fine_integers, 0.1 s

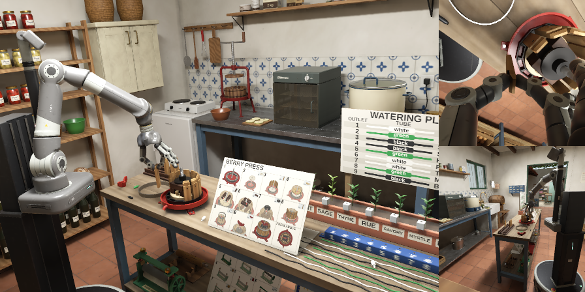R 432 256 203, 11 2 -99, 98 19 11, 2, tips 0 -14 174, 30 95 176, 0 11 177, -30 99 175. Base. Camera 1148 -1281 799, -24 92 -30, 97 23 -8
43179,25618,20293,19587,23670,1306,158,0,-1362,17448,3034,9515,17589,0,1126,17732,-3034,9861,17508,0,0,0

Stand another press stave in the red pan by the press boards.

45127,23547,20576,15545,26535,1500,0,0,872,16238,3034,9488,17601,0,-2608,15501,-3034,9885,17504,-1,1,-2
